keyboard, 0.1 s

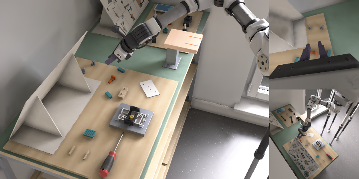R -114 877 1093, -62 75 22, 34 1 94, 27. Base. Camera 1841, 0 70 72, 100 0 0

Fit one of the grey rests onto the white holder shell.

> a5 f3 w10 q4
